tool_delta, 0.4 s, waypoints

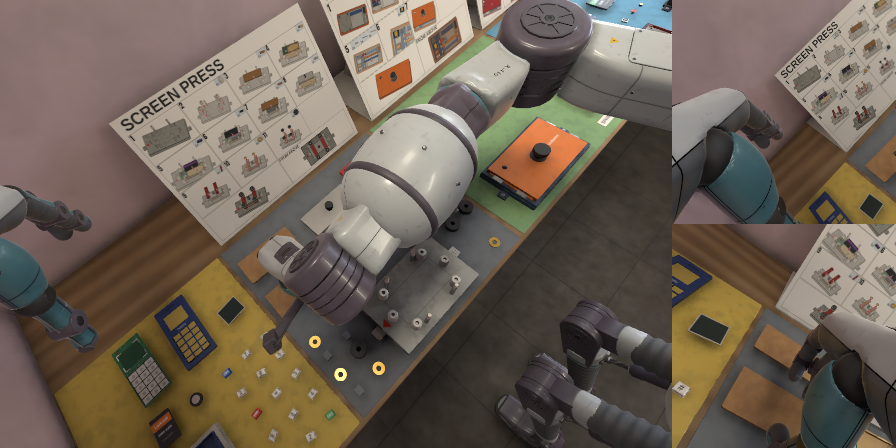R -137 608 208, 1 100 0, -66 1 75, 33, tips 23 21 139, 23 95 140, 9 54 93. L -314 322 128, 0 100 0, 43 0 -90, 119, tips 21 14 152, 30 -130 154, 6 -130 154. Camera 648, -9 88 47, 99 10 0

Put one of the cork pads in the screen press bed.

R497503530499501502500t500500500i500500500m500500500 L499500501500500500500t500500500i500500500m500500500
